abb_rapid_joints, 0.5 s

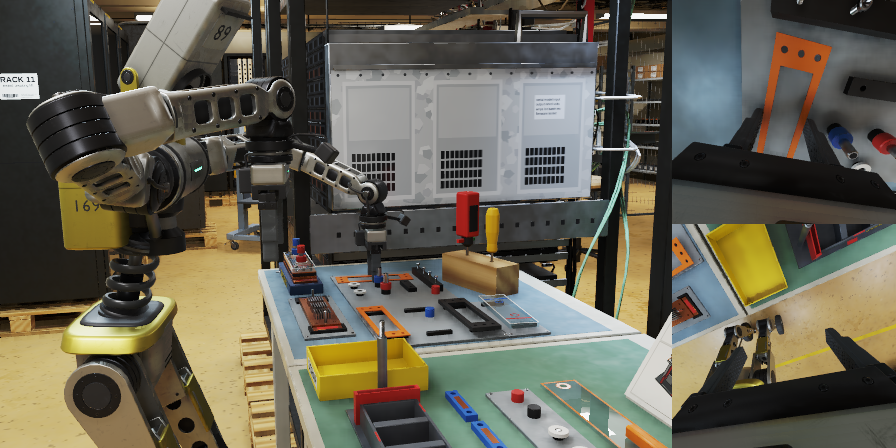R joints -8 105 33 134 -63 96 -129, 273 -298 231, 0 0 -100, 0 -100 0, 110. L joints 98 57 -120 87 -84 67 32, 470 359 12, 1 0 -100, 8 -100 0, 57. Torso joints 430. Base. Camera 347 -1241 424, 2 98 -17, 100 -2 -2
T_ROB_R: MoveAbsJ [-8.4,104.6,32.5,134.1,-63.1,96.1,-129.1], vmax, fine, tool0;
T_ROB_R: g_MoveTo 110.0;
T_ROB_L: MoveAbsJ [98.1,57.4,-120.3,87.3,-84.3,66.6,32.4], vmax, fine, tool0;
T_ROB_L: g_MoveTo 56.8;
Set_torso [430.0];
Set_base [0.0,0.0,0.0];

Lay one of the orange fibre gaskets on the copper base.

T_ROB_L: MoveAbsJ [106.7,59.2,-116.4,96.6,-83.1,76.9,29.5], vmax, fine, tool0;
T_ROB_L: g_MoveTo 46.9;
